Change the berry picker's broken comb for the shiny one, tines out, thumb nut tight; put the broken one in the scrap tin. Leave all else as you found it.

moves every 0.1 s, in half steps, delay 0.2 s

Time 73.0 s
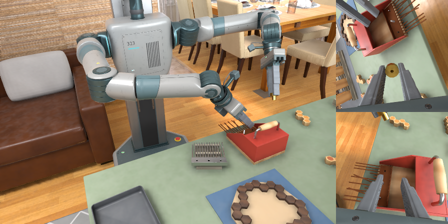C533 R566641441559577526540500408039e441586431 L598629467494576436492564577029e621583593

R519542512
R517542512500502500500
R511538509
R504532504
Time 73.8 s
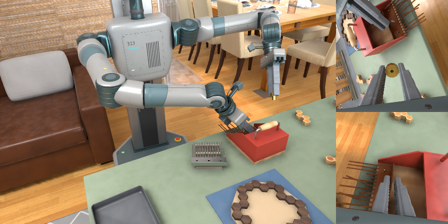C533 R571653444559577525539500408011e446594433 L598629467494576436492564577029e621583593

hold
hold
hold
R499498501500500500489
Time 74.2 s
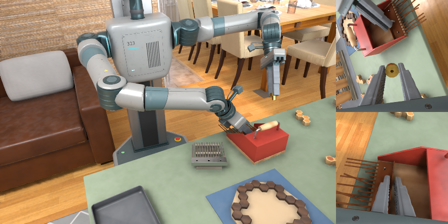C533 R571656444559577525539500408011e446596434 L598629467494576436492564577029e621583593

hold
hold
R497498503
hold
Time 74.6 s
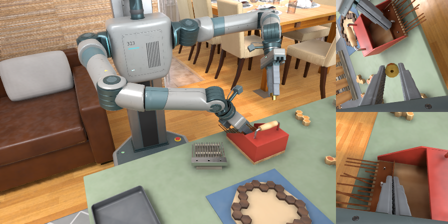C533 R571656444559577525539500408002e446596434 L598629467494576436492564577029e621583593

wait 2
R499494501
R499488501
R499478501
R497468503
R496458504
R494450505e499470499
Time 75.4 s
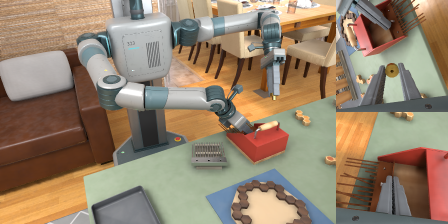C533 R571655444559577525539500408002e446595434 L598629467494576436492564577029e621583593

R493442512e497462497 Le502504496
R488436517e493458496
R480436516501502499500e485456492
R467438509501506499500e469452488
